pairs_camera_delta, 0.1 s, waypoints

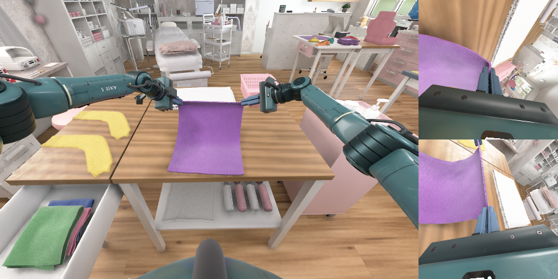R 146 -153 684, -76 6 65, -1 -100 9, 3. L -123 -154 687, 42 9 90, -2 -99 10, 3. Base. Head 0 40. Camera 1281, 0 -77 -64

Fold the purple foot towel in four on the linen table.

R: position x=-4 y=+13 z=-10 rotation rx=+0.1 ry=+0.1 rz=+0.0 grip=-2 | L: position x=-3 y=+12 z=-9 rotation rx=-0.3 ry=-0.1 rz=-0.1 grip=-3 | base forward=+0 left=+0 turn_left=+0.0 | head pan=-0.4 tilt=-0.1
